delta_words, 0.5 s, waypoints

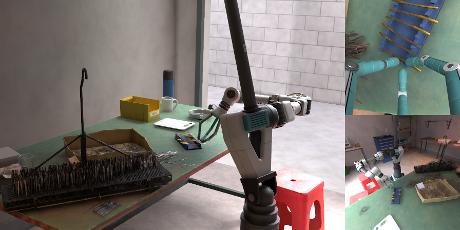R 166 790 2360, -55 83 -13, 82 56 10, 13, tips 0 -13 200, 10 7 199, -11 6 199. Base. Camera 843, 0 27 96, 100 -1 0

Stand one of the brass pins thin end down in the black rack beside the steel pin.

R right 14 down 16 away 6 ccw 7 tipleft 14i500500500m500500500 B500500500
